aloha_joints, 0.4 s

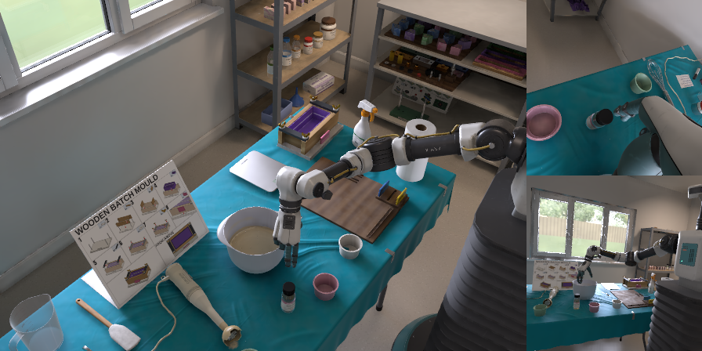R joints 18 63 78 74 -84 -35, 409 -579 217, -23 -9 -97, 87 43 -24, 96, tips 15 -12 123, 23 106 124, 6 106 125, -10 40 66, -21 39 59. Torso joints 407. Base. Camera 1313 -72 1434, -61 -42 -67, -56 83 0
[0.309, 1.093, 1.368, 1.294, -1.458, -0.618, 1.00, 0.015, -0.012, 0.123, 0.023, 0.106, 0.124, 0.006, 0.106, 0.125, -0.010, 0.040, 0.066, -0.021, 0.039, 0.059, 0.407, 0.000, 0.000, 0.000]

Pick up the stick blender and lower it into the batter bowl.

[0.308, 1.093, 1.368, 1.294, -1.458, -0.618, 1.00, 0.015, -0.012, 0.123, 0.023, 0.105, 0.124, 0.006, 0.106, 0.125, -0.010, 0.040, 0.065, -0.021, 0.039, 0.059, 0.407, 0.094, -0.020, -0.069]
